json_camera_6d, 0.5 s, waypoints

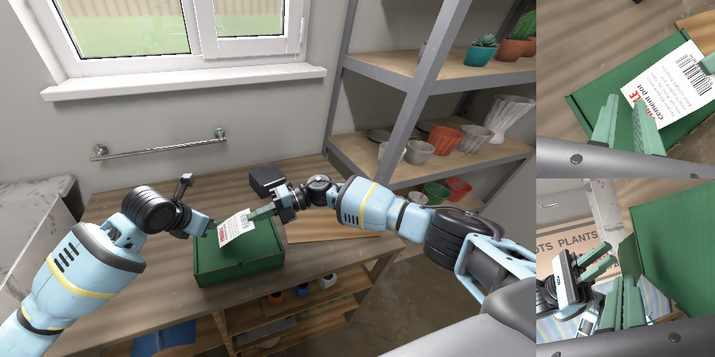R -46 111 611, -93 37 -2, 26 70 66, 0. L -162 123 593, 28 32 91, 88 30 -38, 18. Base. Camera 626, 0 -78 -63
{"right": {"position": [-0.046, 0.111, 0.611], "rotation": [-0.262, -0.611, 0.747, 0.262, 0.700, 0.664], "gripper": 0.000}, "left": {"position": [-0.162, 0.123, 0.593], "rotation": [0.392, -0.900, 0.192, 0.876, 0.302, -0.375], "gripper": 0.018}, "base": [0.000, 0.000, 0.000]}

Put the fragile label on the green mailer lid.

{"right": {"position": [-0.044, 0.125, 0.623], "rotation": [-0.260, -0.610, 0.749, 0.263, 0.701, 0.663], "gripper": 0.000}, "left": {"position": [-0.144, 0.133, 0.601], "rotation": [0.399, -0.897, 0.188, 0.872, 0.308, -0.381], "gripper": 0.018}, "base": [-0.001, 0.000, 0.000]}
